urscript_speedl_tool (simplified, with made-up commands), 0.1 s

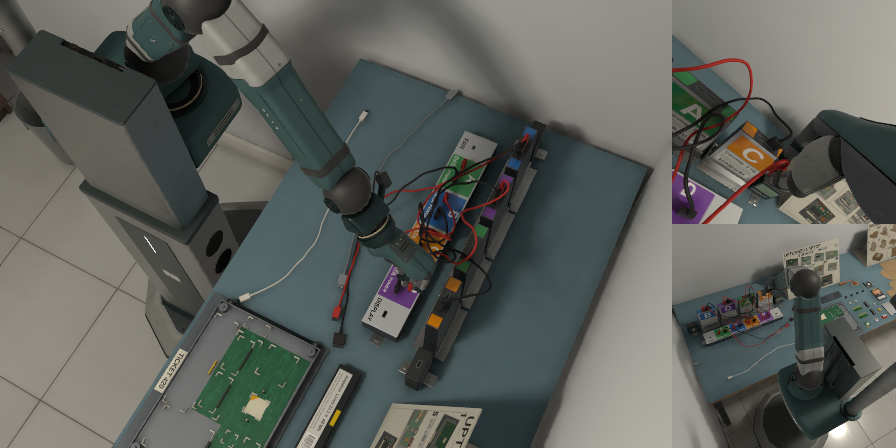R 42 1238 499, 0 99 -11, 81 -7 -59, 0, tips 12 36 124, 16 53 126, 6 45 63. Base. Camera 1431, -7 89 45, 100 7 0

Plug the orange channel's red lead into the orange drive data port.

speedl(in_tool([-0.052, -0.110, 0.158, 0.01, 0.02, 0.21]), a=5)
rq_move(254)
set_thumb([0.000, 0.000, 0.000])
set_index([0.000, 0.000, 0.000])
set_middle([0.000, 0.000, 0.000])
set_base([0.000, 0.000, 0.00])
